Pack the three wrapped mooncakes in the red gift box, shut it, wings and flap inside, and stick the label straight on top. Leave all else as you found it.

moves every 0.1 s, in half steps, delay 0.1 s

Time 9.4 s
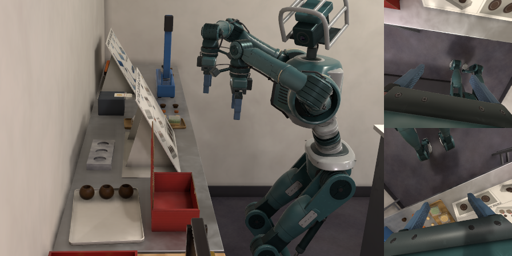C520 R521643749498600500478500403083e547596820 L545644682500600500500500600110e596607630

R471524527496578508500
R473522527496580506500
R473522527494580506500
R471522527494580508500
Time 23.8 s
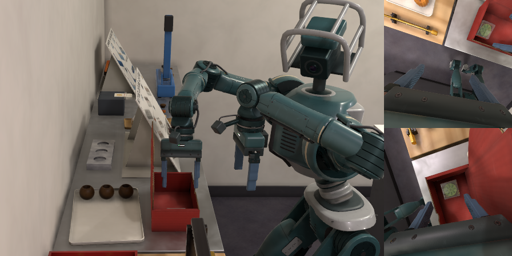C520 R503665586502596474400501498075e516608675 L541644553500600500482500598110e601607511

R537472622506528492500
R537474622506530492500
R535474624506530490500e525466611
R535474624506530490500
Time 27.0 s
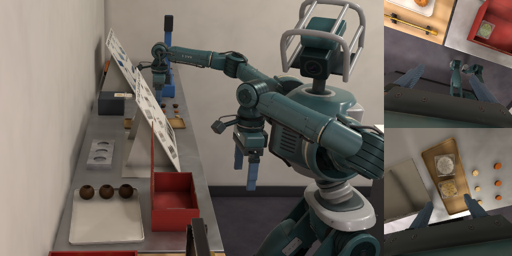C520 R474667771500600499498501600075e548621763 L541644553500600500482500598110e601607511

hold
R496530502
R494560500500498500500
R496574500500496500500
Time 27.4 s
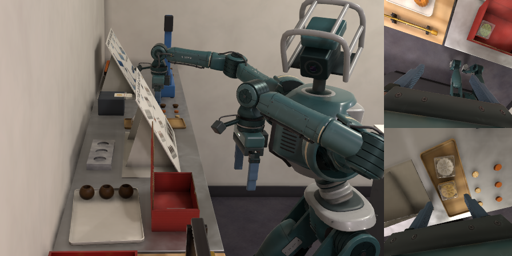C520 R474671771500600500498500600075e548622763 L541644553500600500482500598110e601607511

R496568500
R498558500500498500500
R500546500500500500460
R500524500500500500460
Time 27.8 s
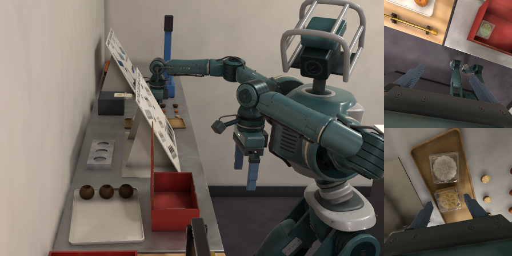C520 R473685771500600500496500600074e548626763 L541644553500600500482500598110e601607511

R500508500500500500460
R500500500500500500460
R500500500500500500490
R500500500500500500490
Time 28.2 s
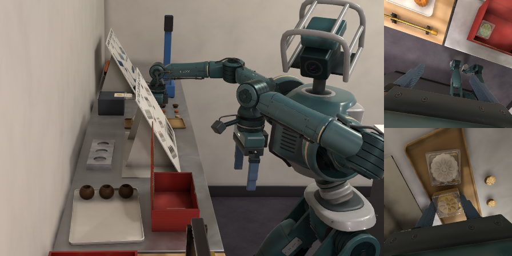C520 R473687771500600500496500600056e547626763 L541644553500600500482500598110e601607511

R500494500500500500490
R500464500e502482498
R502426500
R508394500500496500500
R522384501500490500500
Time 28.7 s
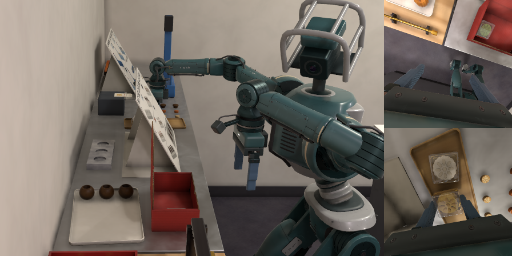C520 R473677771500600500496500600056e548622763 L541644553500600500482500598110e601607511

R556396500500478500500
R586416494500468500500
R593430470500462498500
R581442439500460498500
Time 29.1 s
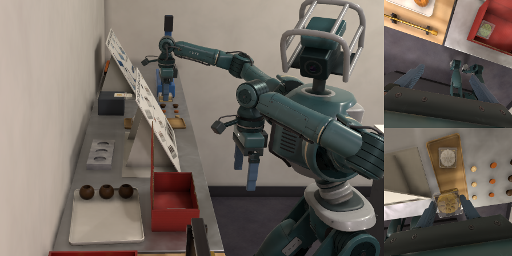C520 R486656770499600500478500598056e560624768 L541644553500600500482500598110e601607511

R556466404500458498500
R533490381500460498500
R520504371498460498500
R514508366498460498500
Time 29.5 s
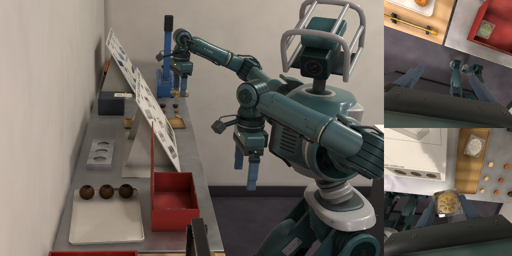C520 R496650753499600501454499589056e563626770 L541644553500600500482500598110e601607511

R514508366498460498500e475468487
R516508367498462500500e471460483
R516508367498462500500
R516510367498462498500
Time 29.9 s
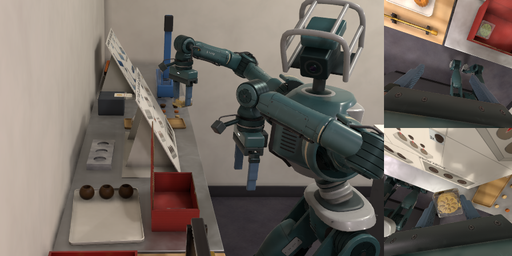C520 R500651723499600501429499571056e556618766 L541644553500600500482500598110e601607511

R514510366498460498500
R516510367498460500500
R516510365498460500500e437448439
R516510365498462500500e435446429
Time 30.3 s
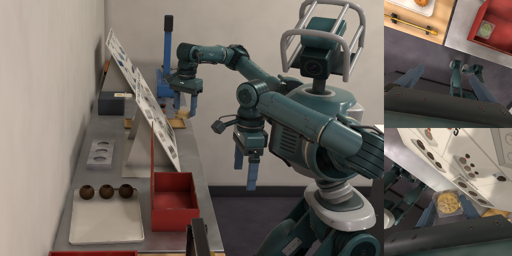C520 R503653696499600501412499548056e543608755 L541644553500600500482500598110e601607511

R516510367498462498500e433452419
R518510367498460498500e434462411
R516510367498460500500e438468401
R516510367498462500500e443474393
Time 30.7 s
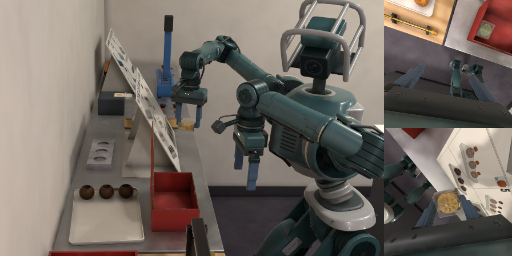C520 R506655669500600501402499522056e530599737 L541644553500600500482500598110e601607511

R516512365498462498500e447482388
R510514366498464498500e451490384
R489532377498474500500e457506386
R467548388496484500500e461522394
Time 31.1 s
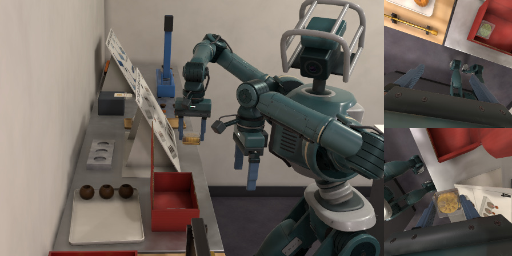C520 R509656646500600501400500499056e522596719 L541644553500600500482500598110e601607511

R452544406
R451526422498498500500
R470512453
hold
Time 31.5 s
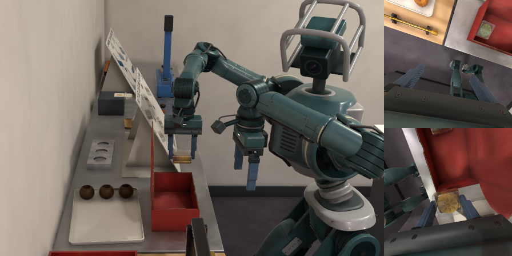C520 R500664624500600501400500491056e516601697 L541644553500600500482500598110e601607511

R498502498
hold
hold
hold
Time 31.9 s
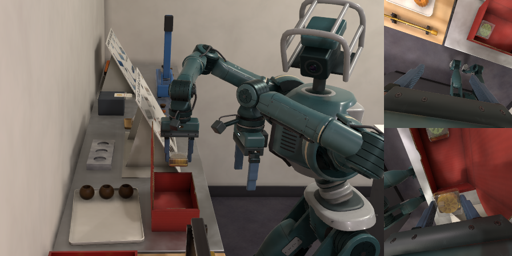C520 R499664624500600500400500491056e515601697 L541644553500600500482500598110e601607511

R500502464
R497506426
R499508394
R497514386
